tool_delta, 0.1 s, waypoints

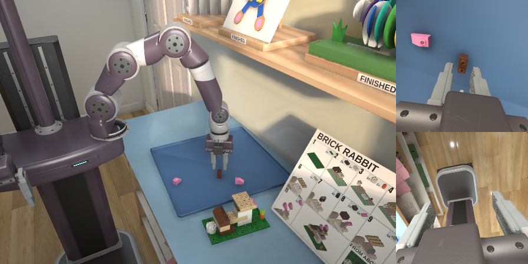R -463 482 487, 0 100 0, -90 0 -43, 94. L 49 685 873, 0 100 0, -99 0 17, 30. Base. Camera 742, -2 52 85, 100 5 0

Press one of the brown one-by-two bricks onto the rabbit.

R501501501 L499501506500499500500 B500500500
